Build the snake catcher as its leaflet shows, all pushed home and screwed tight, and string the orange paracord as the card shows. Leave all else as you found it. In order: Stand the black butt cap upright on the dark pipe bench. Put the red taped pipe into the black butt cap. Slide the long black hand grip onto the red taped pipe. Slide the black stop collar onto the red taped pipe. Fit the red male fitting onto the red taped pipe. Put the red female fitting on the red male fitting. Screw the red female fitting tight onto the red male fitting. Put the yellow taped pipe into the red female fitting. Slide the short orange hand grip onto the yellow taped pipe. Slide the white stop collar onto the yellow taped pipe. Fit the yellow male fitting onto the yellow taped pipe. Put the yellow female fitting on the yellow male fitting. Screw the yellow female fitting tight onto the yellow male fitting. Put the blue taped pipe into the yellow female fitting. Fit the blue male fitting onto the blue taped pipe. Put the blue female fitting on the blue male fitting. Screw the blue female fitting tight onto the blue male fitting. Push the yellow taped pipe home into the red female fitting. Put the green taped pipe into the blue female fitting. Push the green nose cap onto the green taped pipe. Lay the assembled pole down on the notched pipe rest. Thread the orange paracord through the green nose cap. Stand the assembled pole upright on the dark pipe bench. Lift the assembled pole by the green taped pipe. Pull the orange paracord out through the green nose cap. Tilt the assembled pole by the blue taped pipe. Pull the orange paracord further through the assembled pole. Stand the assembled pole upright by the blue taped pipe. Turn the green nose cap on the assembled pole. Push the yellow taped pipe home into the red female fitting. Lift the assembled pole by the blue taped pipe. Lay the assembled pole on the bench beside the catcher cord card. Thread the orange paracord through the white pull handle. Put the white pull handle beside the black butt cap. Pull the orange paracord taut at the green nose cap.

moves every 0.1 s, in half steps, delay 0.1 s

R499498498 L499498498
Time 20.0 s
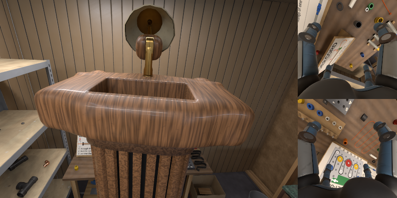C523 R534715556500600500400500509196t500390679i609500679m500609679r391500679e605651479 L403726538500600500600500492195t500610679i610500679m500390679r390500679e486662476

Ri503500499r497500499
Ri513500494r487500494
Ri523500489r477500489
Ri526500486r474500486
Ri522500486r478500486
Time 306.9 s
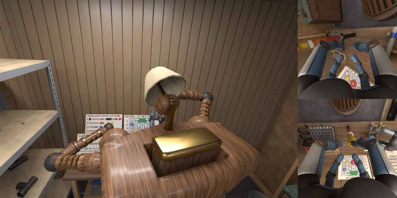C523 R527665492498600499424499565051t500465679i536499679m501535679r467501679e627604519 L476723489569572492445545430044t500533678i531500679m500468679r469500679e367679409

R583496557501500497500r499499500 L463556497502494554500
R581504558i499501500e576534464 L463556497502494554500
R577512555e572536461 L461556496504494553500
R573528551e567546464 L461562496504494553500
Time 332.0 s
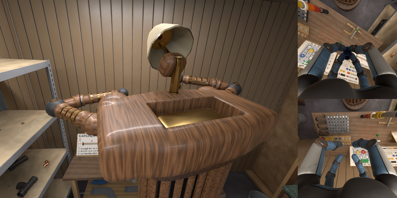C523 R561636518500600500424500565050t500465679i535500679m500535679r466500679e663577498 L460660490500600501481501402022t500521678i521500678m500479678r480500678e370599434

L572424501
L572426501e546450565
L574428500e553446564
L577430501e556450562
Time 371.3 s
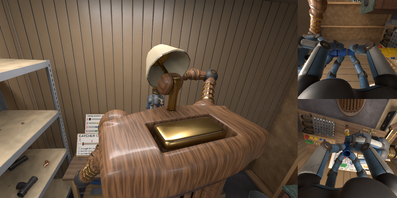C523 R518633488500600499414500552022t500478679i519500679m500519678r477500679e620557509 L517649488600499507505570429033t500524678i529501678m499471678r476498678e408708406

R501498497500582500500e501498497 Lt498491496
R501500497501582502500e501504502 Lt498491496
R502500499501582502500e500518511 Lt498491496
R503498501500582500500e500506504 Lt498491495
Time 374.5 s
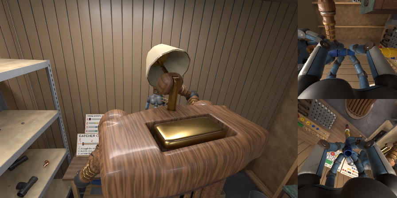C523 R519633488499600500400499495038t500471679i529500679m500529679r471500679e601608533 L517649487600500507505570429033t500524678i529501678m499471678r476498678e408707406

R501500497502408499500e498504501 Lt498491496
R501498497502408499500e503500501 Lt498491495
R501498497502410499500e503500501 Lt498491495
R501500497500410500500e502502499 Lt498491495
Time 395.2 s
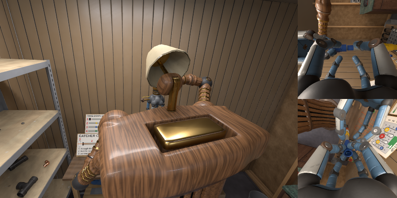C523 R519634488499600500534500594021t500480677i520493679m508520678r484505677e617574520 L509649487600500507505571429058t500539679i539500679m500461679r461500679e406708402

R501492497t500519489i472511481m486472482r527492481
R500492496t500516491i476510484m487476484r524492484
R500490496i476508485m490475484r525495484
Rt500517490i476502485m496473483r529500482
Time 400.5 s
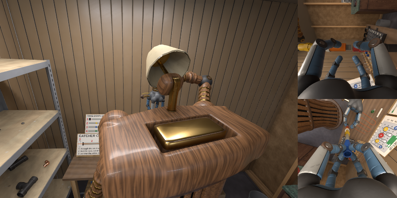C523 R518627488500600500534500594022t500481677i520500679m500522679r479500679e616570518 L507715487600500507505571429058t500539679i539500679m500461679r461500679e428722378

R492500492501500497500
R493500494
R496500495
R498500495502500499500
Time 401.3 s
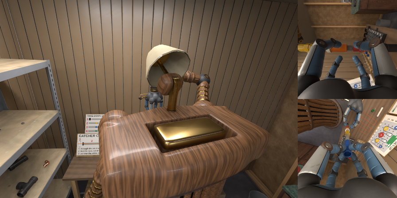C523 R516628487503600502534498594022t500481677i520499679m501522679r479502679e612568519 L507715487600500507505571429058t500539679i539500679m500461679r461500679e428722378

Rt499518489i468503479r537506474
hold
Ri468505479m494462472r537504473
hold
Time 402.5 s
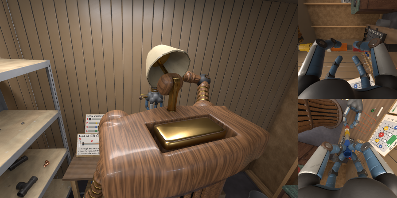C523 R516628488502600501534498594022t500481677i520499679m502522679r479502679e613569519 L507715487600500507505571429058t500539679i539500679m500461679r461500679e428722378

hold
hold
hold
hold
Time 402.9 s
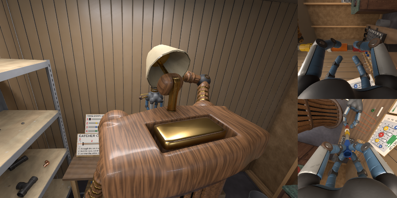C523 R516628488502600502534498594022t500481677i520500679m501522679r479501679e613569519 L507715487600500507505571429058t500539679i539500679m500461679r461500679e428722378

Ri468507479m493461471
hold
hold
hold
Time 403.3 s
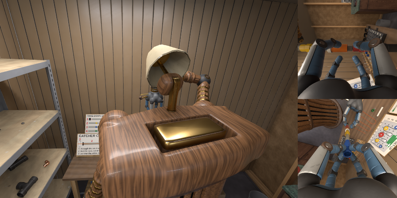C523 R516628488502600502534498594021t500481677i519503678m497522679r479499679e613569519 L507715487600500507505571429058t500539679i539500679m500461679r461500679e428722378

Ri470501480m499462472r538508473
hold
Rt499517490i471498481m503462472r539511472
hold
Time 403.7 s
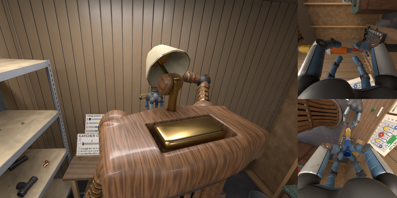C523 R516628488502600502534498594021t500481677i518504678m494522678r478497679e613569519 L507715487600500507505571429058t500539679i539500679m500461679r461500679e428722378

hold
hold
Rt499517490i470498481m502462472r539511472
hold
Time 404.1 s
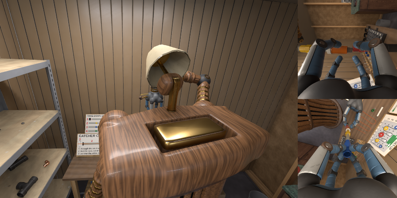C523 R516628488502600502534498594021t500481677i518503678m496522678r478498679e613569519 L507715487600500507505571429058t500539679i539500679m500461679r461500679e428722378

hold
Rt499517490i469499480m502461471r539511472
Rt499517490
Rt499517490r539510471
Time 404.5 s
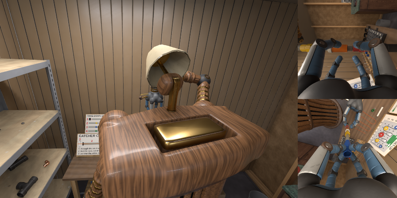C523 R516628488502600502534498594022t500481678i520500679m500522678r479503679e613569519 L507715487600500507505571429058t500539679i539500679m500461679r461500679e428722378

Rt499517489r540507470
Rt499518489i469505479m496461471r539502471
Rt499518489i468507479m494462472r538498472
Rt499518489i468509478m493462472r537497472
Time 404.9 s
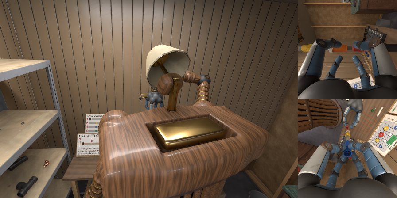C523 R516628488502600502534498594021t500480678i520497679m504521678r481508678e613569519 L507715487600500507505571429058t500539679i539500679m500461679r461500679e428722378

Rt499518489r537496472
hold
Rt499518489i468510479m493462472r537495474
hold
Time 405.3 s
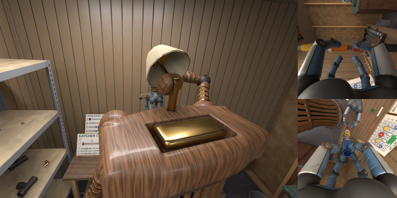C523 R516628488502600502534498594022t500480678i520498679m503521678r481507678e613569519 L507715487600500507505571429058t500539679i539500679m500461679r461500679e428722378

Rt499519489i468511479r536494475
hold
hold
Rt499519488i468506478m498461470
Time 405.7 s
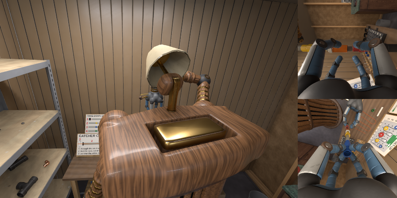C523 R516628488502600501534498594022t500480678i520502679m498521678r479502679e613569519 L507715487600500507505571429058t500539679i539500679m500461679r461500679e428722378

hold
Rt499519488i469504479m500461471r538500473
Rt499520488m501462472r538501473
hold
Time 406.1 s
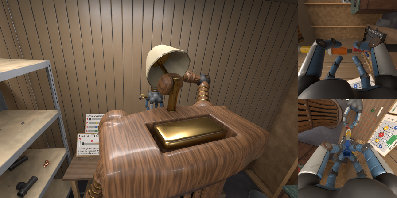C523 R516628488502600501534498594021t500479678i519503678m496520677r478501679e613569519 L507715487600500507505571429058t500539679i539500679m500461679r461500679e428722378

hold
Rt499520488m502463473
Rt499520488
Rt499520488i469503480
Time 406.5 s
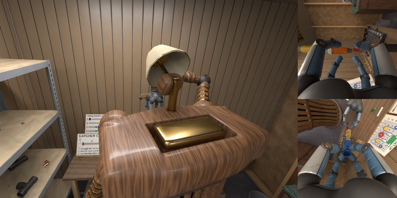C523 R516628488502600501534498594021t500480678i519502678m497520677r478501679e613569519 L507715487600500507505571429058t500539679i539500679m500461679r461500679e428722378

Rt498520488
Rt498520487
Rt498520487i469503479m502463472
R498498496t498520487
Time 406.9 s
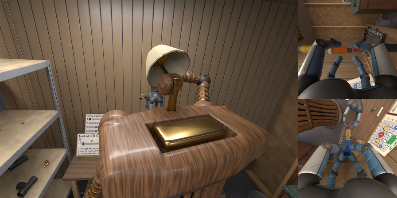C523 R516628488502600501534498594021t500480678i519502679m497520677r479502679e613569519 L507715487600500507505571429058t500539679i539500679m500461679r461500679e428722378

Rt498520487
R499498498t498521487
R499498498t498521488m503463473
Rt498521488
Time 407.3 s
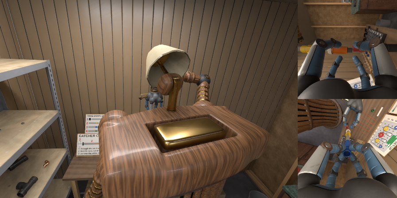C523 R516628488502600501534498594021t500480678i519502679m498520677r479502679e612569519 L507715487600500507505571429058t500539679i539500679m500461679r461500679e428722378

R499496498t498521487r538500472
Rt498521487i468503479
R498498496t498521487r538499473
Rt498521487
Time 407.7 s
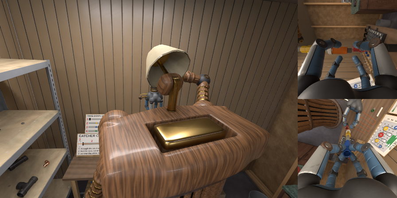C523 R516628488502600501534498594021t500479678i520502679m498520677r479502679e612569519 L507715487600500507505571429058t500539679i539500679m500461679r461500679e428722378

Rt498521487
Rt498521487i468503479
R501500497t498521487m503464474
Rt498521487
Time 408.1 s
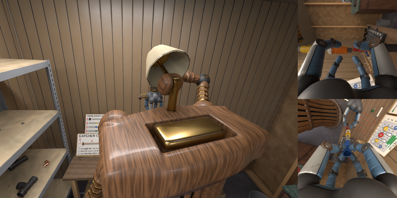C523 R515628488502600502534498594021t500479678i520501679m498520677r479502679e612568519 L507715487600500507505571429058t500539679i539500679m500461679r461500679e428722378

R501500497t498522487
R501502497t498522487
R501504497t498522486i468502478r538498473
R501504497t498522486
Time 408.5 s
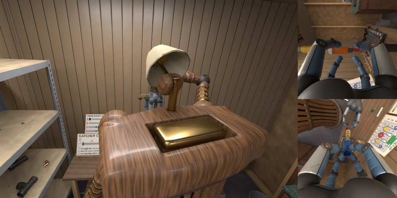C523 R515629488502600501534498594021t500479678i520501679m499520677r479502679e612569519 L507715487600500507505571429058t500539679i539500679m500461679r461500679e428722378

R501506497t498522487
R501498497t498522487
Rt498522486m503465475
Rt498522486
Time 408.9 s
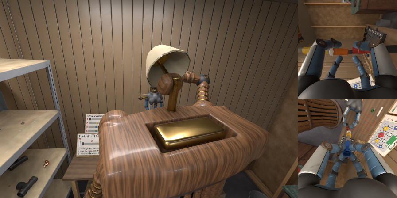C523 R515629488502600502534498594021t500479678i520501679m499520677r479502679e612569519 L507716487600500507505571429058t500539679i539500679m500461679r461500679e428722378

Rt498522486
Rt498522486r538497473
Rt498522486i467503478
Rt498522486
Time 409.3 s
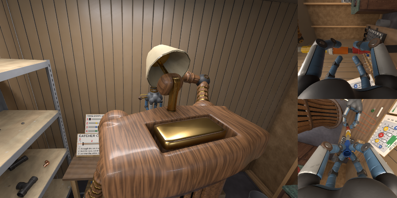C523 R515629488502600501534498594021t500479678i520501679m499520677r479502679e612569519 L507715487600500507505571429058t500539679i539500679m500461679r461500679e428722378

Rt497522486
Rt497522486
Rt497522486
Rt497522486r538496473
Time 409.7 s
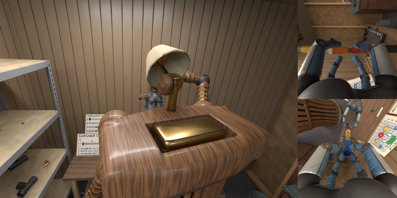C523 R515629488502600501534498594021t500479678i520501679m499520677r479502679e612569519 L507715487600500507505571429058t500539679i539500679m500461679r461500679e428722378

Rt497519488i471502482m503469480r534496477
Rt497516490i476502485m503473483r530496480
Rt497515492i478502488m503476486r528496483
R501496497t497513492i480503489m503478487r526496484
Rt497513493i481503490m503480488r524496485
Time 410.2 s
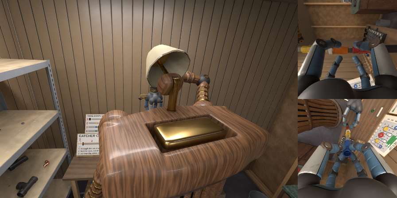C523 R515629488502600501534498594022t500479678i520500679m500520678r479501679e612569519 L507715487600500507505571429058t500539679i539500679m500461679r461500679e428722378

Rt498512493i482503490m502481489r523496486
R500496496t498512494i483503491m502482490r522496487
Rt498511494
R501496497t498511494m502483490r521495488
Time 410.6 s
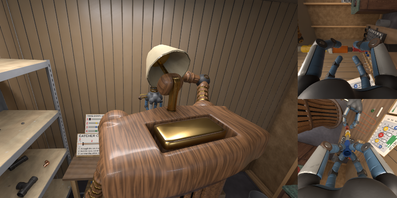C523 R515629488502600502534498594023t500478678i521500679m500520678r479501679e612569519 L507715487600500507505571429058t500539679i539500679m500461679r461500679e428722378

R501494497t498511494i484503491
Rt498511494m502483491
R501496497t498511494m502484491
R501496497t498511494r520495488
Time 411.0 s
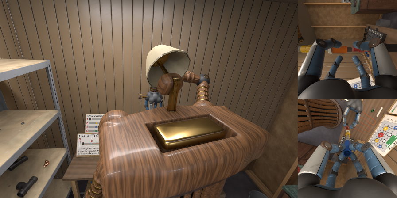C523 R515628488502600502534498594023t500478678i521500679m500520678r479501679e612569519 L507715487600500507505571429058t500539679i539500679m500461679r461500679e428722378

Rt498511494
Rt498511494i484502491
Rt498511494i484502492r520495489
Rt498512494
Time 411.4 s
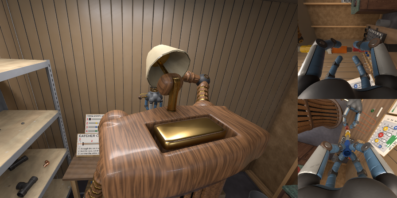C523 R515628488502600501534498594023t500478678i521500679m500520678r479500679e612568519 L507715487600500507505571429058t500539679i539500679m500461679r461500679e428722378

Rt498512494m502485492
Rt498512494
Rt498512494
Rt498512494i484502492
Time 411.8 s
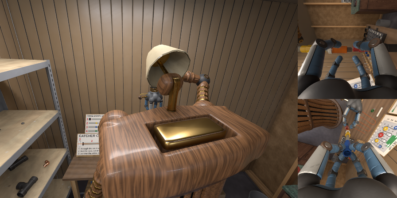C523 R515628488502600501534498594023t500478678i521500679m500520678r479500679e612568519 L507715487600500507505571429058t500539679i539500679m500461679r461500679e428722378

Rt498512494
Rt498512494
R503498497498500501500t498512494
Rt498512494i484501492
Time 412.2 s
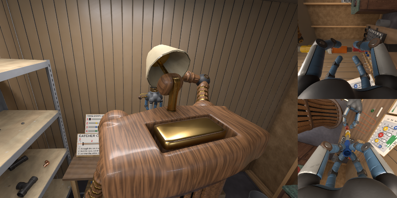C523 R515628488502600501534498594023t500478678i521500679m500520678r479500679e612568519 L507715487600500507505571429058t500539679i539500679m500461679r461500679e428722378

Rt498512493r520494489
Rt498512493
R500496496498500501500t498512493
Rt498512494
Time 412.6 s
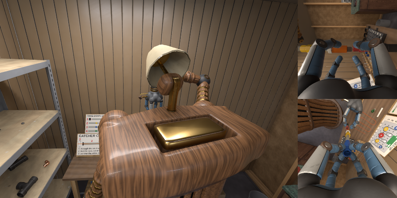C523 R516628488502600500534499594023t500478678i521500679m500520678r479500679e612569519 L507715487600500507505571429058t500539679i539500679m500461679r461500679e428722378

R503498497t498512494m502486493
R503498497498500501500t498512494
Rt498513494
Rt498513493i483501491
